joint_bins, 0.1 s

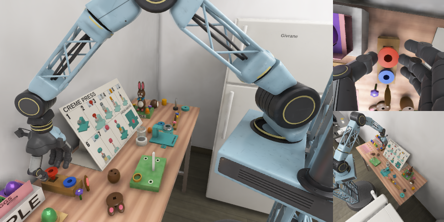R joints -38 50 -1 86 -1 38 105, 691 470 87, 10 4 -99, 39 -92 0, 38, tips 0 -33 177, 30 38 178, 0 29 178, -30 38 178. Torso joints 583. Base. Camera 54 672 603, 50 -74 -45, -82 -57 3

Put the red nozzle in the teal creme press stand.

130 120 130 135 127 129 120 39 128 128 128 128 128 128 128 128 128 128 128 128 128 128 128 128
